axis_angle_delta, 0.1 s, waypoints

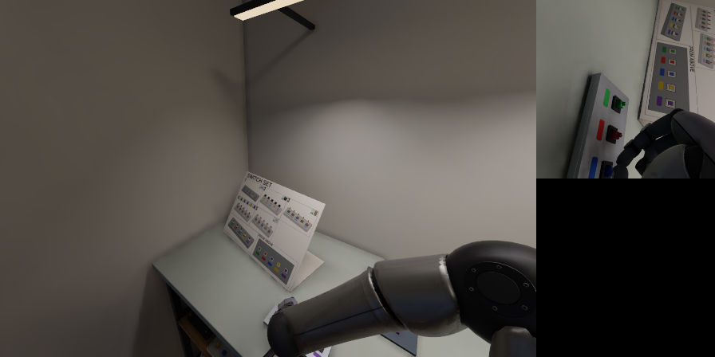R 474 -41 27, 13 -40 -91, 95 31 0, 0, tips 14 32 90, 16 45 92, 6 36 60, -8 34 53. Base. Camera 144 6 562, 93 7 -36, 7 -100 0

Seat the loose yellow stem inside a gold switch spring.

position: -0.1 0.1 0.8; rotation: 0.47 -0.83 -0.31 0.4; gripper: 0.9; thumb: 0.0 -0.7 0.0; index: -0.2 1.0 0.0; middle: 0.0 0.0 0.1; ring: 0.0 0.0 0.2
base: 0.0 0.0 0.0
